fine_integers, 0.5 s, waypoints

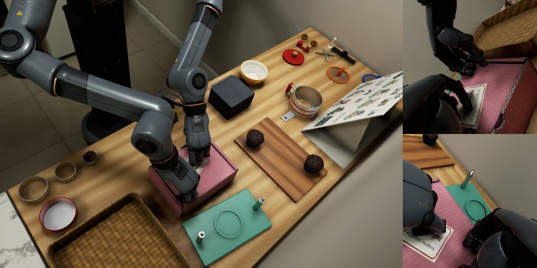R 644 -359 95, -18 1 -98, 97 14 -17, 27, tips 17 26 124, 26 69 125, 6 69 125, -14 68 121. L 614 -254 74, 16 0 -99, -76 64 -12, 13, tips 15 -26 106, 26 -67 109, 6 -44 75, -13 -41 67. Base. Camera 819 -636 819, -26 51 -82, 78 62 13
64409,-35864,9488,-19625,-22607,1619,2670,1664,2578,12351,2554,6919,12484,560,6877,12487,-1448,6835,12130,61399,-25416,7395,-12682,27161,-1036,1270,1525,-2618,10637,2576,-6678,10923,560,-4398,7510,-1313,-4053,6657,0,0,0

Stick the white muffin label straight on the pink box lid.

64224,-35839,7425,-19294,-22355,1832,3491,1669,2561,12358,2654,7573,12583,560,7860,12920,-1454,6897,12129,61895,-26540,6302,-12700,27186,-1047,1572,1953,-2379,10980,2580,-6691,10932,560,-4370,7436,-1344,-3997,6616,-1,0,-2
